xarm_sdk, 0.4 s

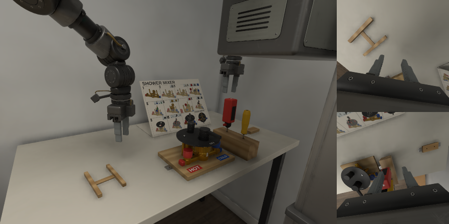R 389 -178 254, 0 0 -100, 4 -100 0, 50. L 389 336 116, 0 -1 -100, 77 -64 1, 48. Base. Camera -203 495 386, 83 -48 -29, -49 -87 4
right.set_servo_cartesian([389.2, -177.8, 254.1, 179.9, 0.0, 2.5])
right.set_gripper_position(386)
left.set_servo_cartesian([389.4, 336.2, 115.7, 179.7, 0.2, 50.1])
left.set_gripper_position(373)
base.move(0.0, 0.0, 0.0)

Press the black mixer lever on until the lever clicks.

right.set_servo_cartesian([389.4, -178.6, 253.8, 180.0, -0.1, 2.5])
left.set_servo_cartesian([390.3, 341.9, 114.2, 179.8, 0.0, 50.2])
base.move(0.2, 0.0, 0.0)
